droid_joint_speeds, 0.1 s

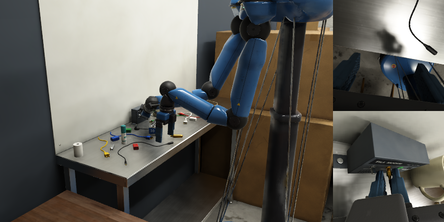R joints -11 19 66 -58 -77 28, 609 -300 50, 33 -78 -53, -29 -62 73, 14. L joints -15 2 113 1 -110 170, 439 120 81, 7 -3 -100, -42 -91 0, 94. Torso joints 802. Base. Camera 277 1482 606, 11 -95 -28, -99 -11 0

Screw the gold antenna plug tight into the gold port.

[-0.02, 0.04, -0.11, -0.07, 0.02, 0.08, 0.99, 0.02, 0.01, -0.03, 0.01, 0.01, -0.02, 0.00, 0.000, 0.000, 0.000, 0.00]
